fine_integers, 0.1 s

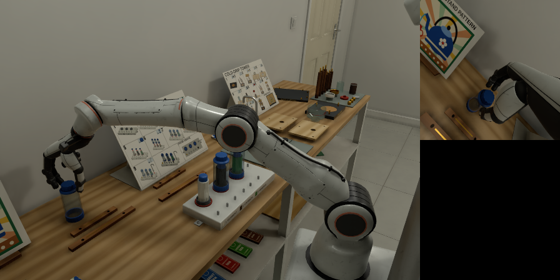R 895 119 913, 0 0 -100, 100 2 0, 66, tips 21 23 177, 34 109 178, 9 110 178, -14 58 94, -30 55 84. Base. Camera 121 780 1517, 35 -83 -44, -92 -39 0
89525,11907,91265,22024,22401,-79,6558,2103,2295,17695,3404,10949,17806,910,11017,17770,-1395,5756,9424,-3013,5549,8432,0,0,0

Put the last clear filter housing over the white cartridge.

89524,11887,89832,22008,22368,-39,6575,2096,2355,17654,3378,10936,17801,927,10969,17763,-1401,5760,9419,-3062,5619,8381,-5,8,0
